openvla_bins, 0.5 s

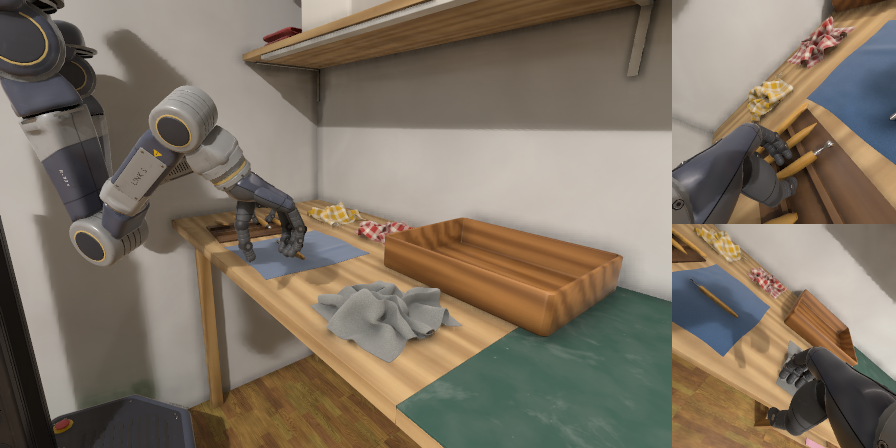R -113 43 596, -1 96 27, 82 -15 56, 44, tips 15 18 124, 21 76 125, 4 76 125, -12 77 122, -28 79 109. L -226 -17 1103, 0 96 29, -87 14 -47, 24, tips 15 -27 124, 24 -67 125, 6 -65 124, -10 -40 66, -21 -39 59. Base. Camera 1070, 1 -96 -27

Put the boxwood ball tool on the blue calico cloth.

128 128 128 128 128 128 116 128 128 128 128 128 128 128 128 128 128 128 128 128 128 128 128 128 128 128 128 128 26 128 125 128 128 134 128 128 134 128 128 128 128 128 128 128 128 128 128
